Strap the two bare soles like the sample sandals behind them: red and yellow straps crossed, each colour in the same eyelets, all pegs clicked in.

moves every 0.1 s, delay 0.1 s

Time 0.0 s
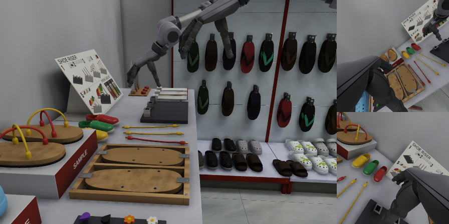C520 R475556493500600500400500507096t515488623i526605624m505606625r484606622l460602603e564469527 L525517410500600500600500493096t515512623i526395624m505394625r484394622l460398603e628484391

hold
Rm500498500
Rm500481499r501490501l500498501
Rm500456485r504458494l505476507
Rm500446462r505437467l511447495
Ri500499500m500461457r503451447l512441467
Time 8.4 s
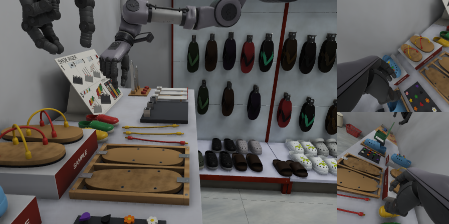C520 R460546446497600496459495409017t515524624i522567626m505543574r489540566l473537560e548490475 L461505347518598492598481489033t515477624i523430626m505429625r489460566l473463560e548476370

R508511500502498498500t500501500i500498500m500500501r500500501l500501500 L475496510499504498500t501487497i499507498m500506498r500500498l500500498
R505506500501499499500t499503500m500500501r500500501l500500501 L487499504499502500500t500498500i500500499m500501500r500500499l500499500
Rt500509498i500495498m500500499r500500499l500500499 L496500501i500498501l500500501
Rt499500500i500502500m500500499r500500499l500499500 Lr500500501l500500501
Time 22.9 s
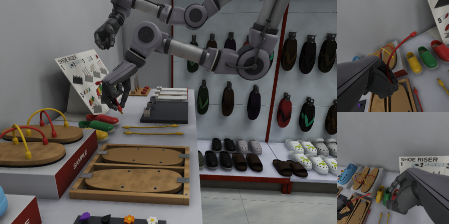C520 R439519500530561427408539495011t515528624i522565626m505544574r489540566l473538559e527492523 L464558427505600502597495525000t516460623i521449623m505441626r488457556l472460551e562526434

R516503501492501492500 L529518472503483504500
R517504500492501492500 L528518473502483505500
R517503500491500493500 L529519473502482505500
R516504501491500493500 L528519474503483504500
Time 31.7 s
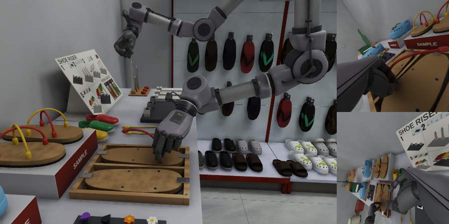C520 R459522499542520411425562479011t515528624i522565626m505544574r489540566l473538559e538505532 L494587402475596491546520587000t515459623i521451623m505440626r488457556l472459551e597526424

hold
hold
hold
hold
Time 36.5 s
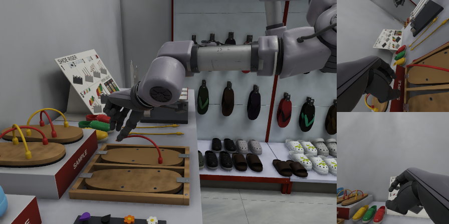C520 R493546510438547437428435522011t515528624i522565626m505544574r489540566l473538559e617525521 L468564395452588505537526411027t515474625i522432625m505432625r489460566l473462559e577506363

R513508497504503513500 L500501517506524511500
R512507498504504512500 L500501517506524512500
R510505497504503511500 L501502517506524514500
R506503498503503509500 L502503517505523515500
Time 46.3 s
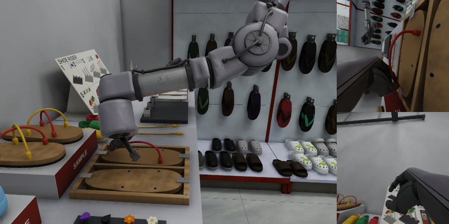C520 R499549509423535446448418521011t515528624i522565626m505544574r489540566l473538559e623524531 L461583408444574537454509412000t515458624i522440626m505450624r489459562l473462556e545513385

L499500501t500507500i500498499m500490501r500500502l500501502
L499499501500500499500t500514501i501493500m500483501r500501504l500501503
L500499501t500515501i501492500m500485501
Lt500510500r500500502
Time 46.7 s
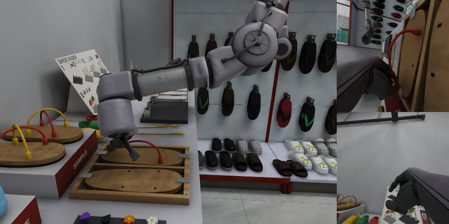C520 R499549509423535446448418521011t515528624i522565626m505544574r489540566l473538559e623524531 L461582408444574537454509412016t515468624i522436625m505438625r489460565l473463558e545513386

L501499500t500504500l500500501
L500483497
L501464495
L501468495
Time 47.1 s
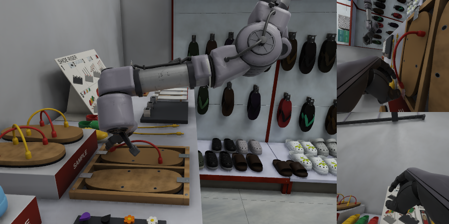C520 R499549509423535446448418521011t515528624i522565626m505544574r489540566l473538559e623524531 L461577408444574536454509412027t515475624i522432625m505432626r489460566l473463560e546513384

L501487499
hold
hold
hold
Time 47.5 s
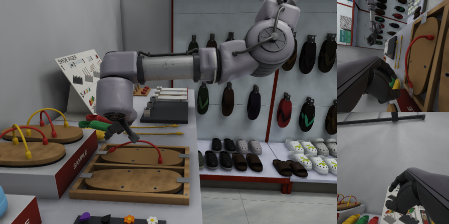C520 R499549509423535446448418521011t515528624i522565626m505544574r489540566l473538559e623524531 L461571407444575537454509412027t515475625i522432625m505432626r489460566l473463560e550512379

hold
L500510500498498500500
L501521501496495500500
L501526502495494500500
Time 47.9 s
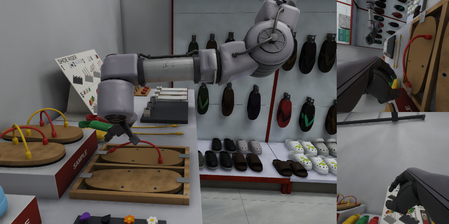C520 R499549509423535446448418521011t515528624i522565626m505544574r489540566l473538559e623524531 L461574407444575534456507411027t515475625i522432625m505432626r489460566l473463560e550512380

L501526502495494500500t500497500i500501500m500502500
L500519501t500494500i500505500m500506500
L500512501t500494500i499508500
Lt500495500i500505500m500506500
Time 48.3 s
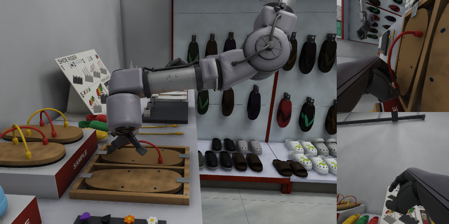C520 R499549509423535446448418521011t515528624i522565626m505544574r489540566l473538559e623524531 L461584407442577526462503408020t515471625i522435625m505436626r489460566l473463560e551515385

Lt500495500i500505500m500504500
L500500500t500493498i500503499m500504498r500500499l500500499
Lt500499500i500501500m500501500r500500499l500499500
Lt500498500i500501500m500501500
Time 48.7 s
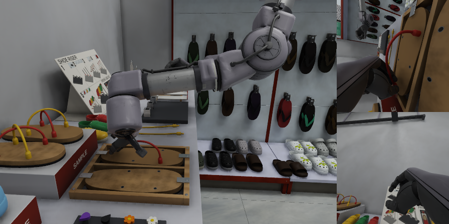C520 R499549509423535446448418521011t515528624i522565626m505544574r489540566l473538559e623524531 L461585407442577526462503408008t515464624i521441625m505442625r489460566l473463559e550515386

Lt501494498i500503499m500504499r500500499l500500499
Lt501488496i500506498m500506497r500500497l500500497
Lm500506497
Lt501487496i499507498m500507497r500500497l500500498
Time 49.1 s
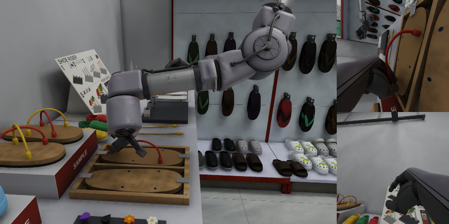C520 R499549509423535446448418521011t515528624i522565626m505544574r489540566l473538559e623524531 L461585407442577526462503408005t515462623i521442625m505443625r489460563l473462557e550515386

Lt501485495i499508498m500508497r500500497l500500498
Lt501484494i499508497m500509496l500500498
Lt502482493i499510497m500510496r500499497l500500498
Lt502481492l500499498
Li499510496m500510495r500499497l500499498
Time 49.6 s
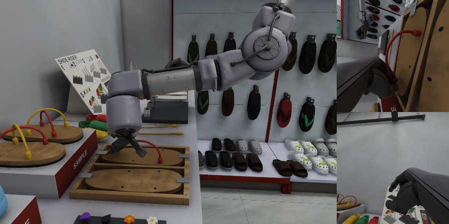C520 R499549509423535446448418521011t515528624i522565626m505544574r489540566l473538559e623524531 L461585407442577526462503408003t515461624i521443625m505443625r489459560l473462555e550515386

L500499500500499499500t502480492i499511496m500511495l500499498
L500496501500496495500t502479492r500499498l500499498
L501492502501493490500t502478491
L503488505502490485500i499512495m500512494r500499499l500499499
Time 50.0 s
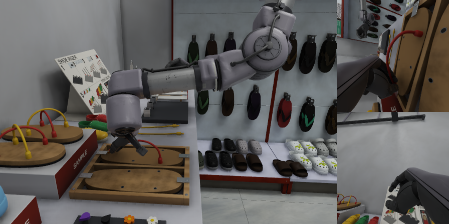C520 R499549509423535446448418521011t515528624i522565626m505544574r489540566l473538559e623524531 L461584407443579525464504407003t515461624i521444625m505444625r488458556l472461552e551515385

L505486508503488483500t503477490m500513494
L507487510503488482500i499513495
L508489512503488482500t503476489m500513493
L508491513502487481500t503475489m500514493
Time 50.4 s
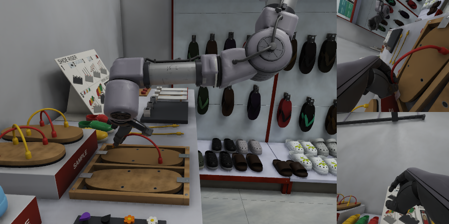C520 R499549509423535446448418521011t515528624i522565626m505544574r489540566l473538559e623524531 L464579410460590520483514403002t515461624i521444625m505444626r488457556l472460551e553516385

L510492514503487481500i499513495
L510494513503487482500t503474488i499514494
L510497512503487481500m500515492
L509501513503487481500
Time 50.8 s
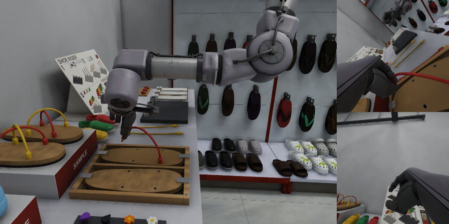C520 R499549509423535446448418521011t515528624i522565626m505544574r489540566l473538559e623524531 L469576416482597518506519402002t515461624i521444625m505443626r488457556l472460551e554517387

L508506512502487482500
L506511508502488482500
L503514505503488482500
L499511502503489484500
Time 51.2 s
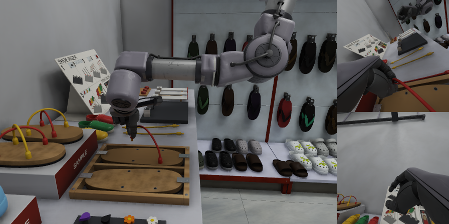C520 R499549509423535446448418521011t515528624i522565626m505544574r489540566l473538559e623524531 L473578421506598521530518406002t514461624i521445625m505443626r488457556l472460551e553519392

L499507501502491488500
L499504500500495493500
hold
L500500500
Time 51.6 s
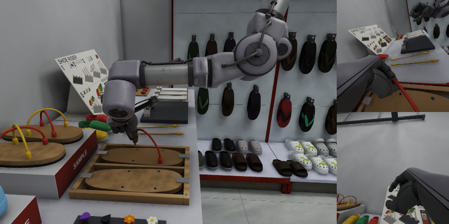C520 R499549509423535446448418521011t515528624i522565626m505544574r489540566l473538559e623524531 L474582421521594526545514412002t514461624i521445625m505443626r488457556l472460551e549518394

hold
hold
hold
hold
L504500495501500501500
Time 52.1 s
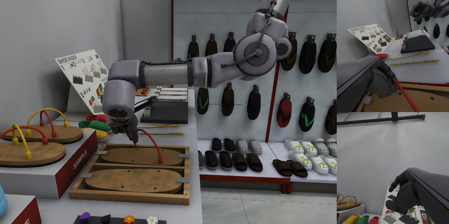C520 R499549509423535446448418521011t515528624i522565626m505544574r489540566l473538559e623524531 L474582421521594525545513412002t514461624i521445625m505443626r488457556l472460551e549518394

L508501491502500503500
L507503493
L502504498
L499505501
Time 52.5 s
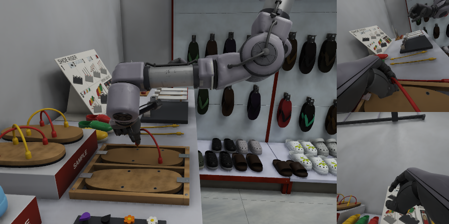C520 R499549508423535446448418521011t515528624i522565626m505544574r489540566l473538559e623524531 L476582419519594527545516412002t514461624i521445625m505443626r488457556l472460551e552518391

L500505500
L501505500
L501504500
hold
